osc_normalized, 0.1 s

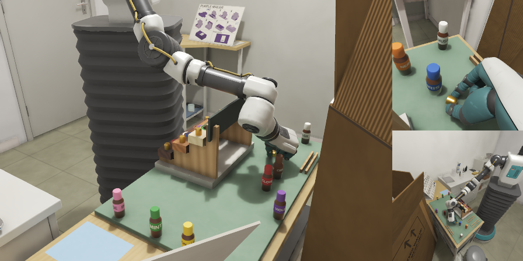R 492 -342 28, -12 45 -88, 97 25 -1, 4, tips 15 31 126, 16 56 126, 7 44 64, -10 41 57, -22 41 52. Base. Camera 374 -1222 513, -12 89 -43, 99 13 0

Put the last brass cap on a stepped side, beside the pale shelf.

[0.001, 0.000, 0.033, 0.000, 0.000, 0.000, 1.00, 0.005, -0.010, -0.002, -0.001, 0.010, 0.002, 0.000, 0.000, 0.000, 0.000, 0.000, 0.000, -0.002, 0.007, -0.007, 0.000, 0.000, 0.000]
